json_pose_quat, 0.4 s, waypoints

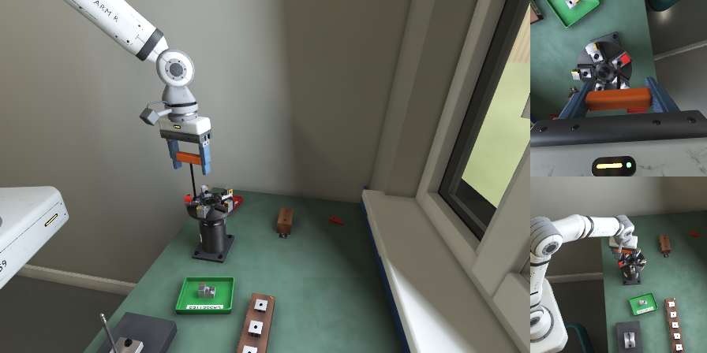R 518 130 260, 4 4 -100, -87 50 -1, 75. Base. Camera 624 -466 514, 12 89 -43, 99 -12 2
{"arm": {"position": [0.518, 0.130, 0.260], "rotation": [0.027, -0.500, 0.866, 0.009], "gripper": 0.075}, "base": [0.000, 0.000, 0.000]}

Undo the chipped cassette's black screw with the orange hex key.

{"arm": {"position": [0.519, 0.132, 0.258], "gripper": 0.066}, "base": [-0.001, 0.000, -0.001]}
